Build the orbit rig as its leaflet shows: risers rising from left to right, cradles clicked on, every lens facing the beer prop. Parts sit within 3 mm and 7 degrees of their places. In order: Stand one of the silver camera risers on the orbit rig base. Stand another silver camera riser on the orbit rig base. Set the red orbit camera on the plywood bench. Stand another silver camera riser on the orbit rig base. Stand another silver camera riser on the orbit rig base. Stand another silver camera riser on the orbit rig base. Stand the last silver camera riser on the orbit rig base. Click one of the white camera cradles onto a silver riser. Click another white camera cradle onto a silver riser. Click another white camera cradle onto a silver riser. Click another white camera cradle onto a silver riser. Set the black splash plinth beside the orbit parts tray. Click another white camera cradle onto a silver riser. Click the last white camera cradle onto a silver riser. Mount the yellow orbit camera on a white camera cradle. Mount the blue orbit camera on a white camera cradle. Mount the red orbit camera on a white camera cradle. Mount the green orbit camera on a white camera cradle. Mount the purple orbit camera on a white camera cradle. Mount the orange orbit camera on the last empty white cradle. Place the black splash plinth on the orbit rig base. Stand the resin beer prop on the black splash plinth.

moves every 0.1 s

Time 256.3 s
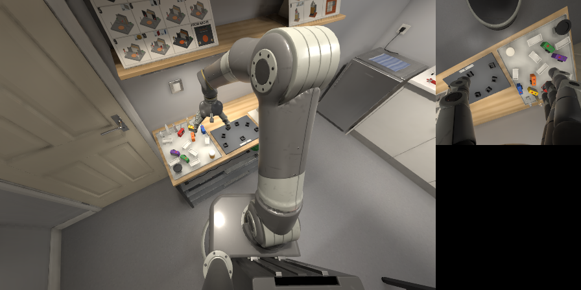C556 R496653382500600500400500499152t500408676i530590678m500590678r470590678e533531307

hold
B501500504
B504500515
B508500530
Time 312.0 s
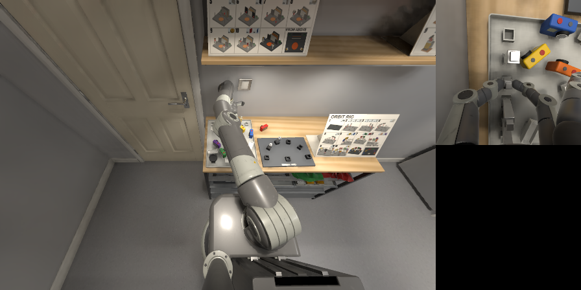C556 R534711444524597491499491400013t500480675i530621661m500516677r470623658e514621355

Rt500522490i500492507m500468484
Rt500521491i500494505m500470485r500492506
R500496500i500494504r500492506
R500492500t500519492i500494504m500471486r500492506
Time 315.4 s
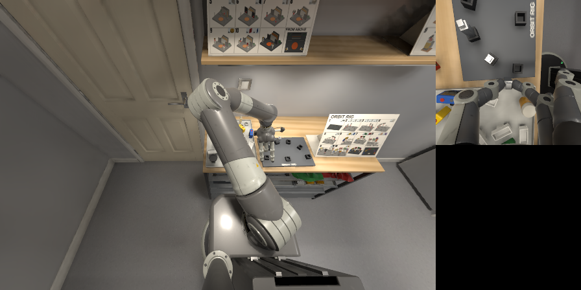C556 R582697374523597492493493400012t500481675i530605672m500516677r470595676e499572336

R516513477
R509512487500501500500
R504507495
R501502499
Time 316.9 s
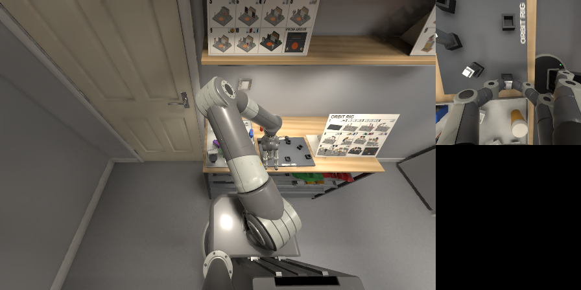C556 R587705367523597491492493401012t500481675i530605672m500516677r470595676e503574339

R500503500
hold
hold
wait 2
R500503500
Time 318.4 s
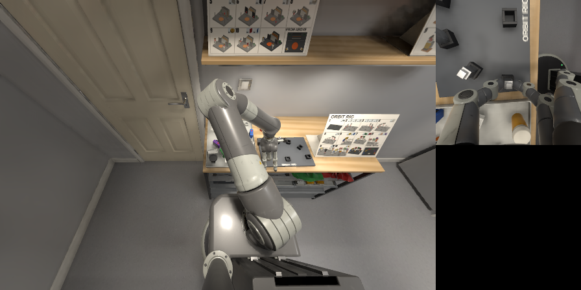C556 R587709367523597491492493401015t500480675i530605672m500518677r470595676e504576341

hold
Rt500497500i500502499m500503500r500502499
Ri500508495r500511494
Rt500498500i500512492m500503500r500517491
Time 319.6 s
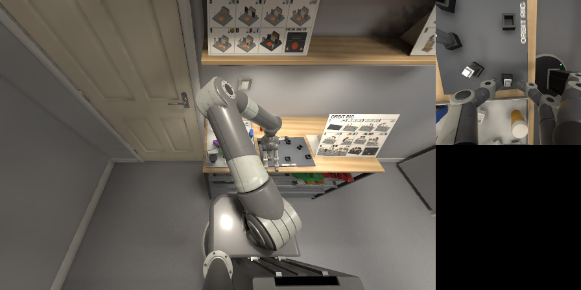C556 R587703367523597492493493401026t500474676i530621661m500524678r470625657e503573338

R499470503500497500500i500504496
R494481512500488501500i500503497
R488494522499477501500t500497500m500503500
R486500529498466501500
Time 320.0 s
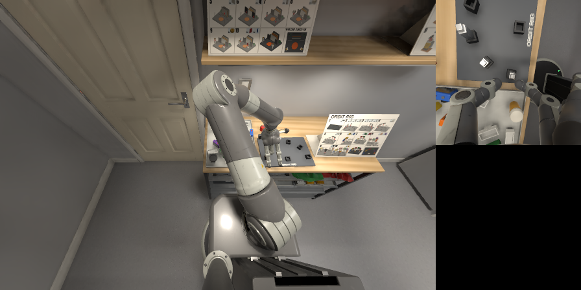C556 R584694373523597496512493401027t500474676i530624657m500524678r470625657e503565334

R486500530498459502500m500503500
R487499527499456502500
R487499524499455502500
R487500524499456502500
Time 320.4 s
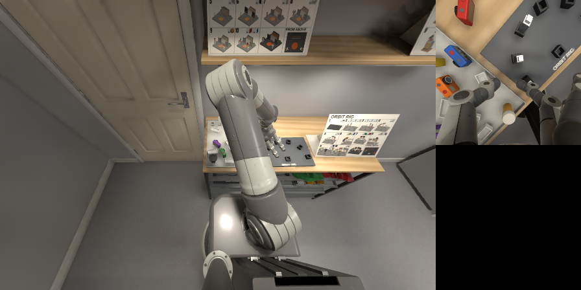C556 R577695385519598507571491430032t500471676i530625657m500527678r470625657e514556332

R489500523498456501500
R490499521498456501500
R490499520498455501500
R492499519498456500500
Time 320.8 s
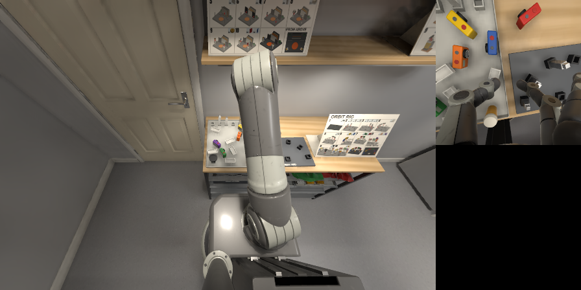C556 R572695395511598514599490493032t500471676i530625657m500527678r470625657e529551332

R492500520499456500500
R491500520499456500500
R491499519498456499500
R491500519498455499500
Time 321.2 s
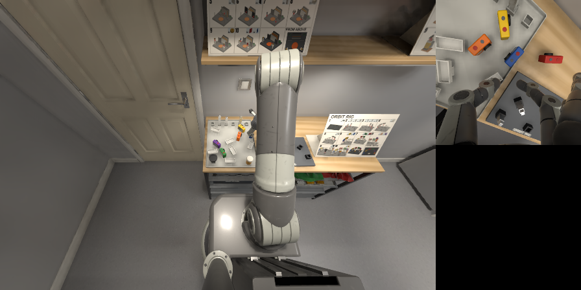C556 R568694404502599516581489558032t500471676i530625657m500527678r470625657e542551334

R491500519499456499500
R492500519500456499500
R491500519500456499500
R490500520500456498500
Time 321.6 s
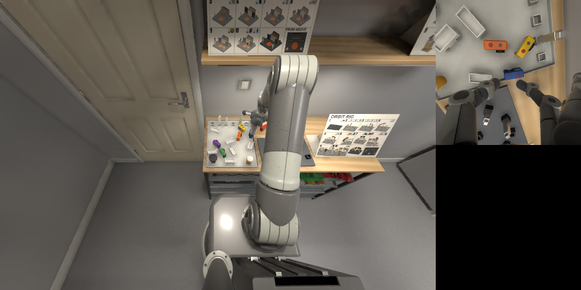C556 R564694413494599513524489596033t500471676i530625657m500527678r470625657e552555337

R490500520501456498500
R490499521501456499500
R491498522501456499500
R490498523502456499500
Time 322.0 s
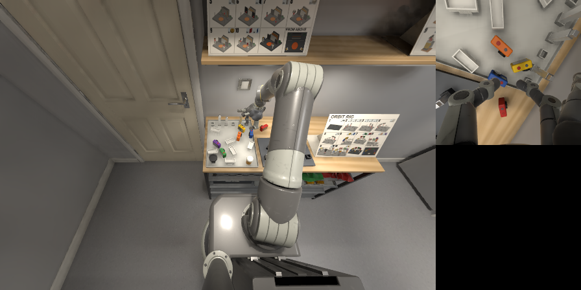C556 R559694422490599508456488589033t500471676i530625657m500527678r470625657e560562341

R488497524502456499500
R487495525502456499500
R487494527503457499500
R487495527503462500500
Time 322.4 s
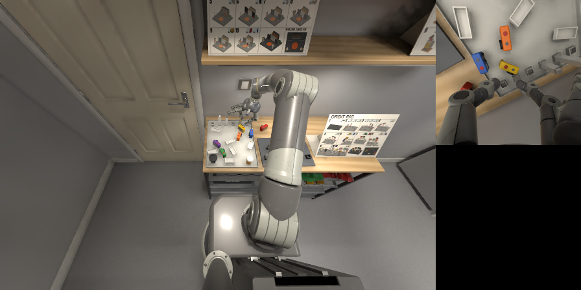C556 R554692433487599503409487540033t500471676i530625657m500527678r470625657e563572346

R488497526502467500500
R489499523501475500500
R490500518501482501500
R494497511501490501500
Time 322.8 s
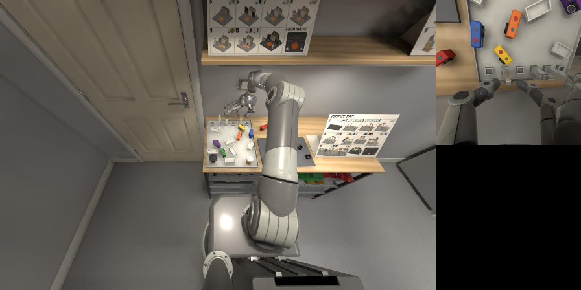C556 R549691443486599499401486500033t500471676i530625657m500527678r470625657e562585352

R498494505501497500500
hold
R499499500500500500500
hold
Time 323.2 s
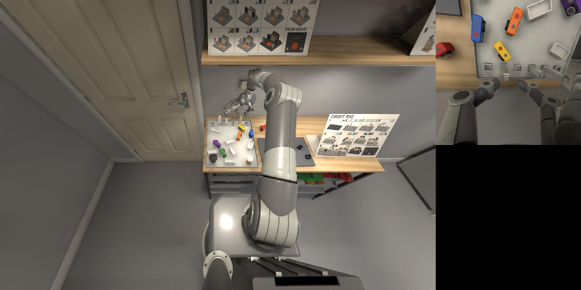C556 R548689444486599499401486497033t500471676i530625657m500527678r470625657e561585353

hold
hold
hold
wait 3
R502507500
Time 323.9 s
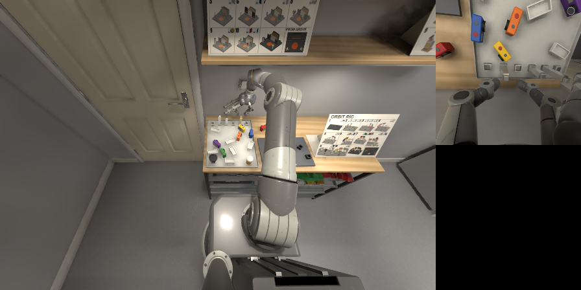C556 R548690444486599499401486497033t500471676i530625657m500527678r470625657e561586353

R502514500
R501517500500501500500
R500516500
R500514500
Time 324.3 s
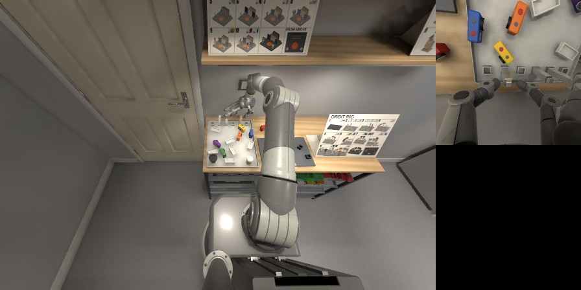C556 R549697444486599499401486498033t500471676i530625657m500527678r470625657e561589354

R500510500
R500505500
R500503499
hold
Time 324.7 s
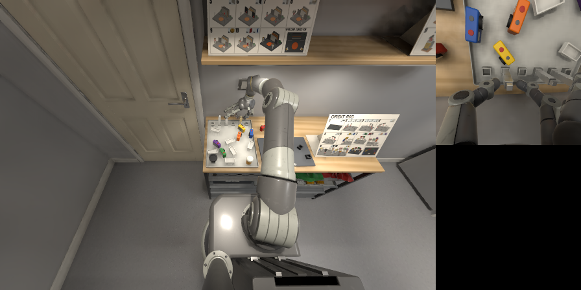C556 R549699444486599499401486498033t500471676i530625657m500527678r470625657e561591354

R500500500
hold
Rt500508500m500492500
Rt500502499m500496499
Rt500509497i500495504m500486495r500495504
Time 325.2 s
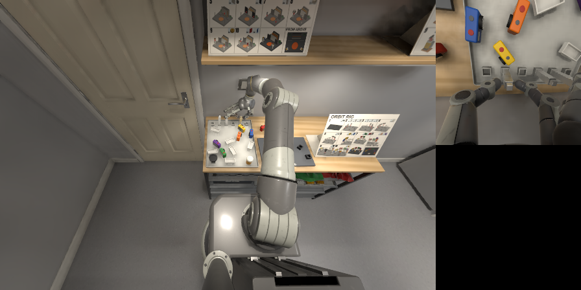C556 R549699444486599499401486498025t500475676i530625657m500523678r470625657e561591354

Rt500505500i500501500m500495500r500500501
Rt500503501m500498501
Rt500499501i500502498m500502502
Rt500507497i500496503m500488495r500497503
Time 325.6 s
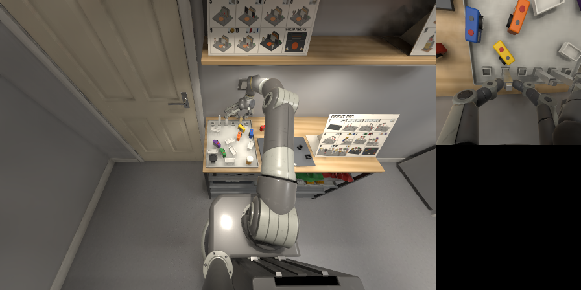C556 R549699444486599499401486498017t500478676i530624657m500519678r470624658e561591354

Rt500518492i500493506m500472487r500493506
Rt500522491i500492506m500468484
Ri500492506m500471486r500492506
R500498500i500492506r500492506
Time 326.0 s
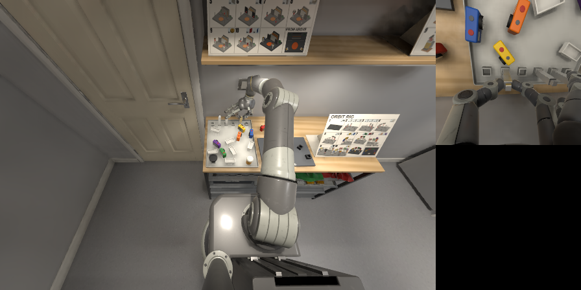C556 R549699444486599499401486498012t500480675i530616663m500515676r470617663e561591354

R500494500i500492505r500492506
R500489500i500492505r500492505
R499485500i500492505r500492505
R499485500i500492504r500492505
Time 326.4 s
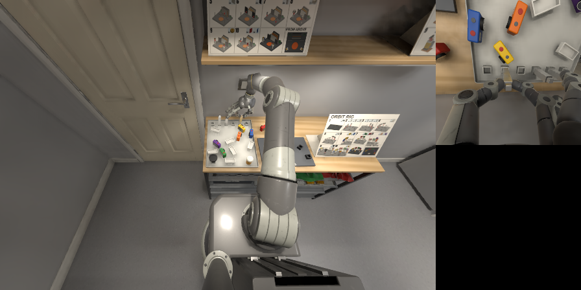C556 R548695444486599500401486498012t500480675i530607669m500515676r470607670e561589353

R500488500i500493504r500492505
R501493500i500493504r500494503
hold
Rt500519492i500494503
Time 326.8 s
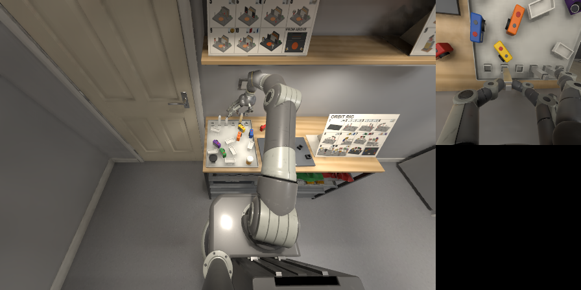C556 R548692444486599499401486498012t500480675i530599674m500515676r470599675e561587353

Rr500497501
R500499500
Rr500496501
hold
hold
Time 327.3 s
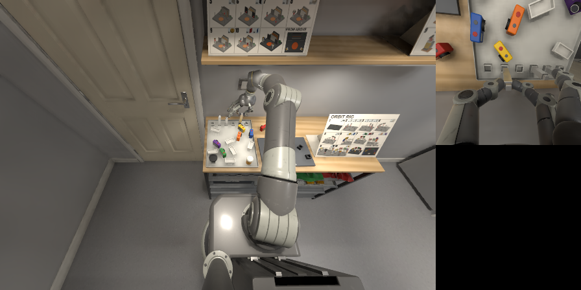C556 R549692444486599499401486498012t500480675i530595676m500515676r470594676e561587353

R503494498
R509489495500501500500
R523491487500503500500
R536497479500506500500
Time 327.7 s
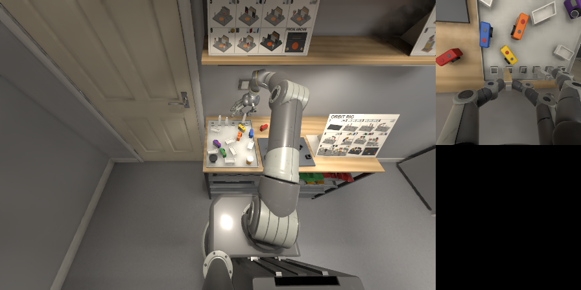C556 R556689440486599500401486502012t500480675i530595676m500515676r470594676e564582350

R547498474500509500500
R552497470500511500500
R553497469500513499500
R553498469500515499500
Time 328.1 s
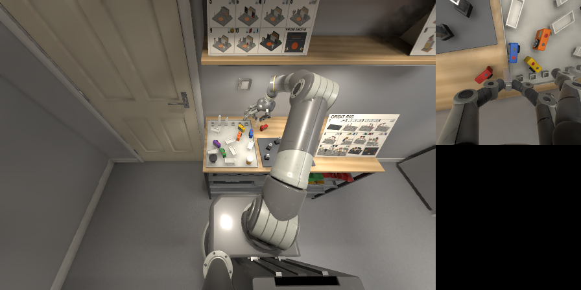C556 R578688428487599503403487520012t500480675i530595676m500515676r470594676e576571342

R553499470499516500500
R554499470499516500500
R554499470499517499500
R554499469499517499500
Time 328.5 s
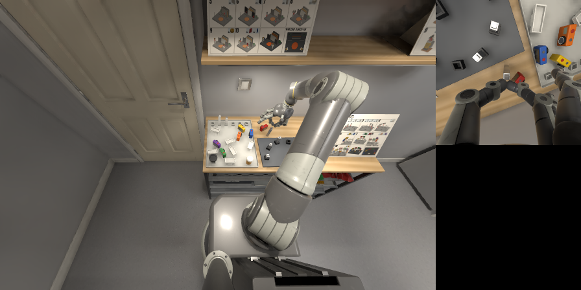C556 R603688414489599506411488544000t500487672i530595676m500504672r470594676e585565333

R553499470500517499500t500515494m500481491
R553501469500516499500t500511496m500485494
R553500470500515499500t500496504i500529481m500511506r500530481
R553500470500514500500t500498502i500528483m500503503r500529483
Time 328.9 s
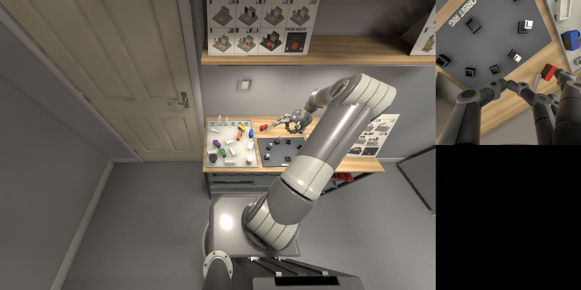C556 R627688401492599509425488565000t500486674i530608669m500507675r470608669e594562324

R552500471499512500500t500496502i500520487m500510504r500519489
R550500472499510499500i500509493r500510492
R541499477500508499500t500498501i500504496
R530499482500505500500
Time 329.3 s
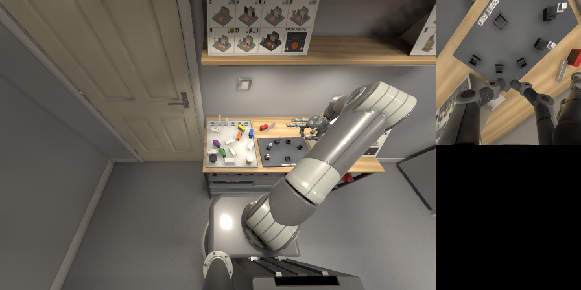C556 R647688389493599509435489575008t500483676i530623658m500514678r470624658e602563318

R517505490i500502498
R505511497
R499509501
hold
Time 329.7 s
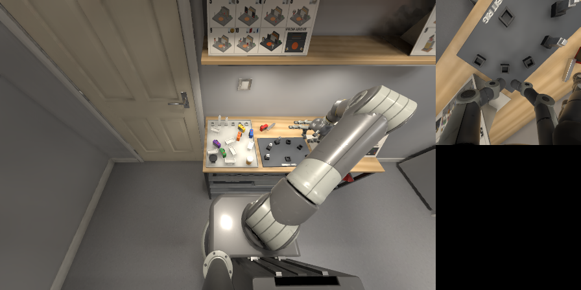C556 R650691388493599509435489575009t500483676i530624657m500515678r470625657e604565318

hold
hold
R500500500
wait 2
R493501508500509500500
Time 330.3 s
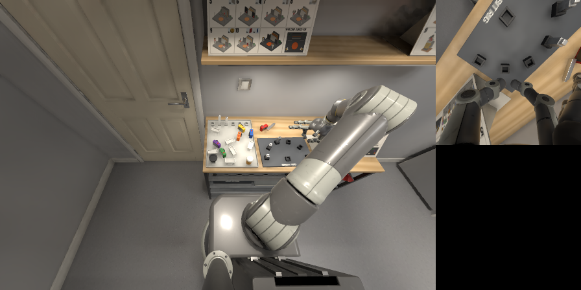C556 R650691388493599509435489575009t500483676i530624657m500515678r470625657e604565318

R486503518500518500500
R480503525499529499500
R479503528499538499500
R480503526499542500500
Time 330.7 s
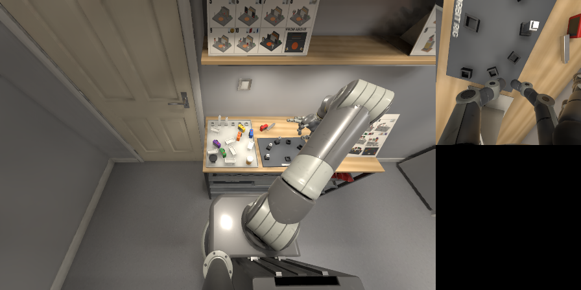C556 R642692398498599510473490596009t500483676i530624657m500515678r470625657e596566326

R482503523499543500500t500496500m500505500
R483503522499543499500t500491500m500509500
R484503521499543499500
R485502520500544500500
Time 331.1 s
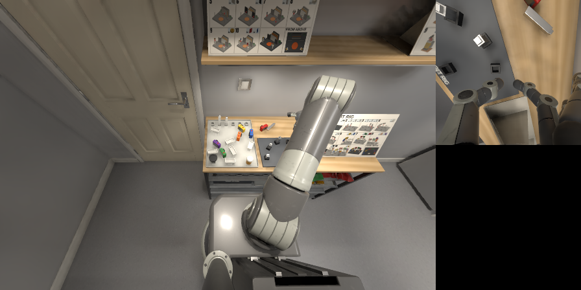C556 R635693408504600507539492592022t500477676i530624657m500522678r470625657e582569337

R484502520500544500500
R484503520500543500500
R485503520500543500500
R485503520500543501500
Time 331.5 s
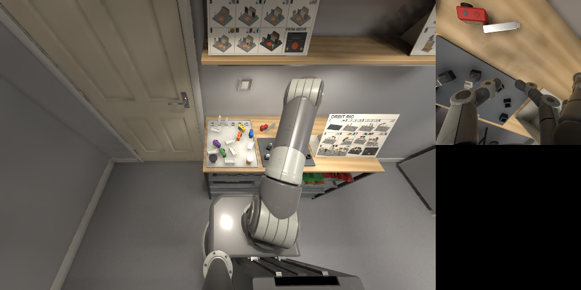C556 R628694416507600503588492546027t500474676i530624657m500524678r470625657e571577346

R485503521500543501500
R485503522500543500500
R484503522500543500500
R482504524501543501500
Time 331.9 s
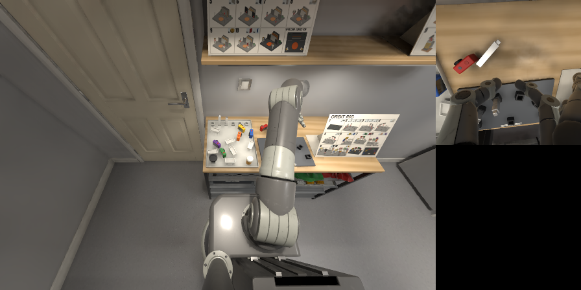C556 R621696426506600498598493480027t500474676i530624657m500524678r470625657e564589353

R482506525501541501500
R482510525500536500500
R483514524501529500500
R488515517501517500500
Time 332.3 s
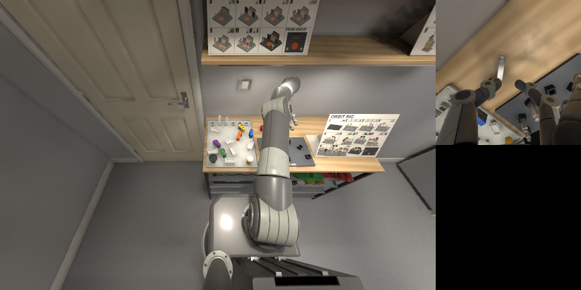C556 R613700437504600496572494431027t500474676i530624657m500524678r470625657e564605356

R494514508501507501500
R499508502501502501500
hold
R501500500
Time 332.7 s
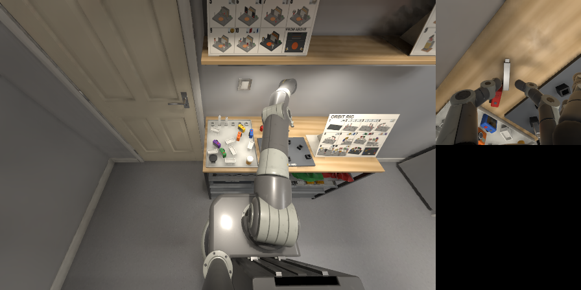C556 R611704439503600496567495426027t500474676i530624657m500524678r470625657e565610357

hold
hold
hold
hold
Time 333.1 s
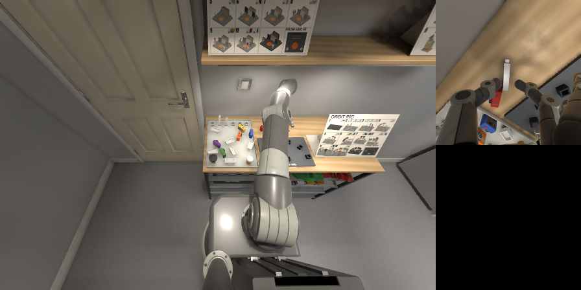C556 R611704439503600496568495427027t500474676i530624657m500524678r470625657e565611357

R500509501
R500519501
R500524501
R500522501
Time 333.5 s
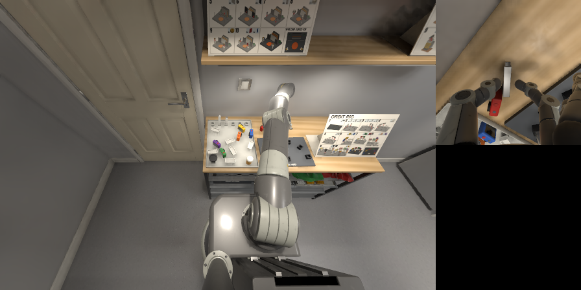C556 R611712439503600496568495427027t500474676i530624657m500524678r470625657e567617356

R500519500501500499500
R500514500
R500508501
hold
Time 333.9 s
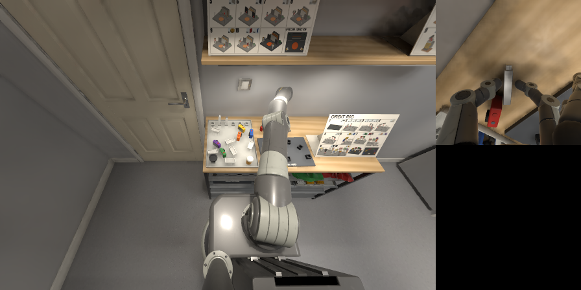C556 R611717440504600496568495426027t500474676i530624657m500524678r470625657e568621356

R501501500
Rt500504500m500497500
Rt500505500m500496500
Rm500496500
Rt500505500m500496500
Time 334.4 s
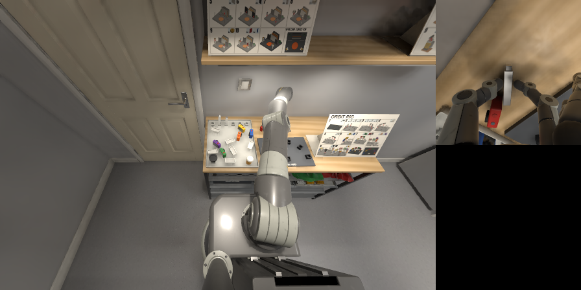C556 R611717440504600497568495426019t500478676i530624657m500520678r470625657e568621356

Rt500503499i500499501m500496499r500499501
Rt500508497i500496503m500488496r500494505
Rt500510496i500493506m500485494r500493506
Ri500492506r500493506
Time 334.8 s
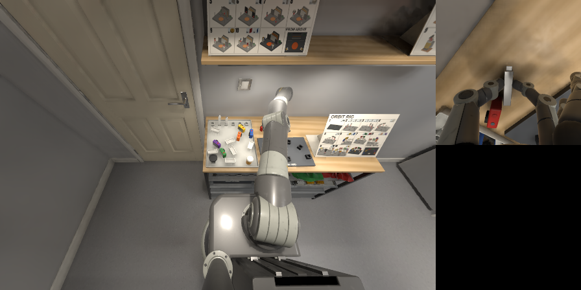C556 R611717440504600497568495426013t500480675i530620660m500517677r470620661e568621356

Ri500492506m500487495r500492506
R499495500i500492506r500492506
R499490500i500492505r500492506
R500485500i500492505r500492505
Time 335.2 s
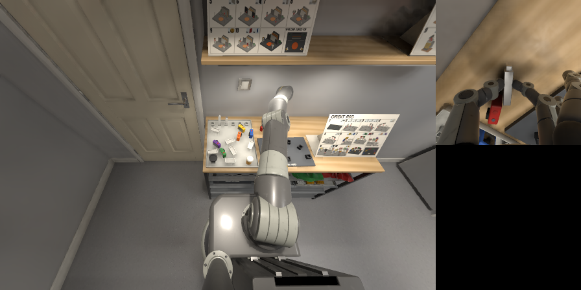C556 R611715440504600497568495426013t500480675i530610667m500517677r470611668e567619356

R499483500t500511496i500492505m500484494r500492505
R499484500t500517493i500494504m500475488r500493504
R499488500t500519492i500494504m500472487r500492504
Ri500493504r500493504
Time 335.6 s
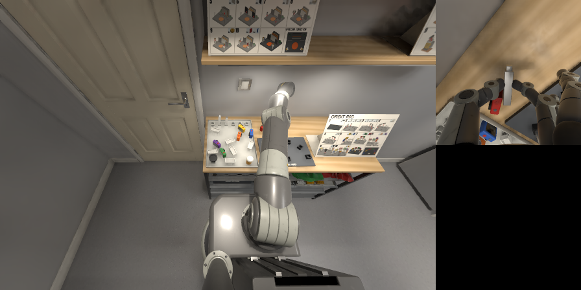C556 R611709440504600497568495427012t500481675i530603672m500516677r470602673e566614357

R500499499i500493504m500473487r500493503
Ri500493504m500474488r500494503
R500499500t500517493
hold
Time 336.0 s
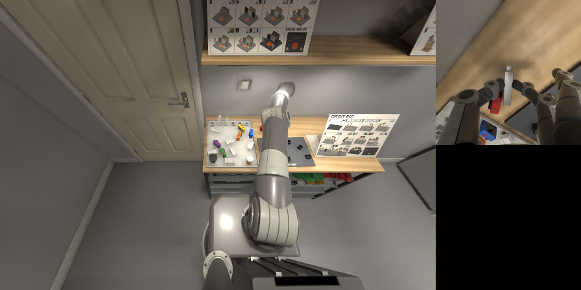C556 R611709440504600497568495427012t500481675i530596676m500516677r470595676e566614357

hold
hold
R502496496500494500500m500475489
R503492493499485501500
R504492492499475501500
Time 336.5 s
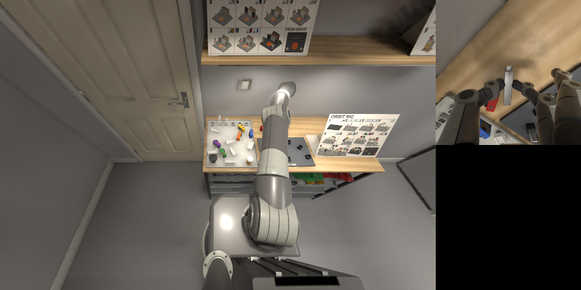C556 R612707438504600497575495434012t500481675i530595677m500516677r470595676e565610357

R505496490499466500500
R504498490500461500500e493478499
R504499490500459500500
R504500490499458500500t500516494m500476489
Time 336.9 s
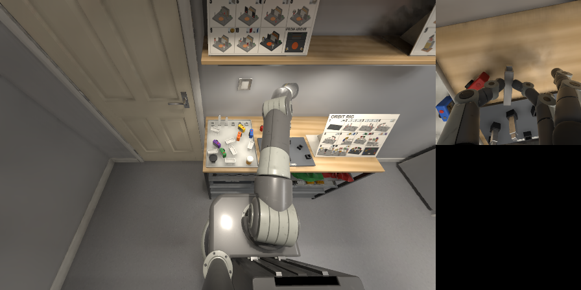C556 R614706434505600499599495487012t500482675i530595677m500517677r470595676e563601356

R504501491499459500500
R504502491499459500500
R504501491499459500500
R504502490499460500500t500515494
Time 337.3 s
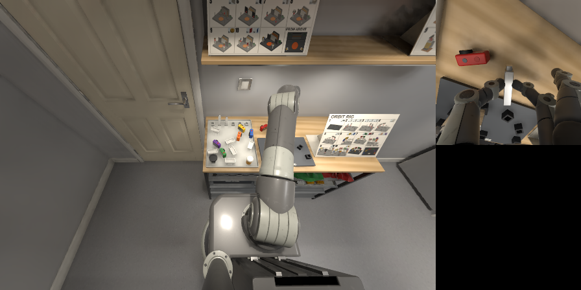C556 R616707430505600501587495549012t500482675i530595677m500517677r470595676e566594354

R505504490500462499500m500477490
R504507491500469499500
R503509491499476500500
R503512494499485500500
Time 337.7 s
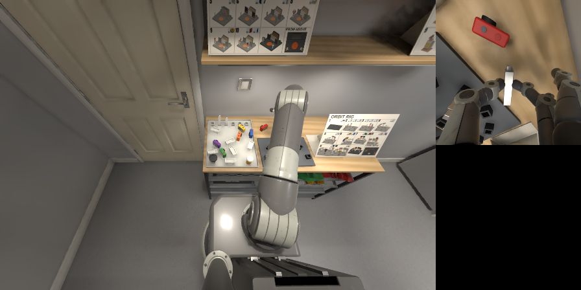C556 R617710426505600503553495585012t500482675i530595677m500517677r470595676e571590351

R503512496500493500500
R501508498
hold
hold
